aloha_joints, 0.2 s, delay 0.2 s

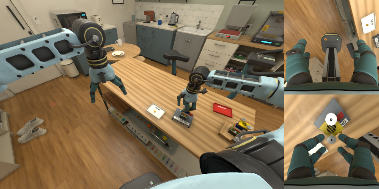R joints 5 96 -13 121 -89 80 40, 371 -385 144, 0 -1 -100, -99 16 0, 31, tips 18 -24 131, 19 24 131, -19 23 131, -19 -23 131. L joints 110 14 -90 82 -71 97 -20, 457 -2 312, 0 0 -100, 0 -100 0, 112, tips 19 66 131, 19 -66 131, -19 -66 131, -19 66 131. Torso joints 705. Base. Camera 129 -30 607, 65 -25 -71, -35 -94 0
[1.918, 0.236, -1.567, 1.437, -1.247, 1.698, -0.350, 1.00, 0.019, 0.066, 0.131, 0.019, -0.066, 0.131, -0.019, -0.066, 0.131, -0.019, 0.066, 0.131, 0.084, 1.683, -0.227, 2.120, -1.558, 1.393, 0.696, 0.28, 0.018, -0.024, 0.131, 0.019, 0.024, 0.131, -0.019, 0.023, 0.131, -0.019, -0.023, 0.131, 0.705, 0.000, 0.000, 0.000]

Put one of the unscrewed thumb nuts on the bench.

[1.918, 0.237, -1.567, 1.437, -1.247, 1.698, -0.350, 1.00, 0.019, 0.066, 0.131, 0.019, -0.066, 0.131, -0.019, -0.066, 0.131, -0.019, 0.066, 0.131, 0.060, 1.616, -0.171, 2.127, -1.599, 1.452, 0.718, 0.22, 0.018, -0.019, 0.131, 0.019, 0.019, 0.131, -0.019, 0.018, 0.131, -0.019, -0.018, 0.131, 0.705, 0.000, 0.000, 0.000]
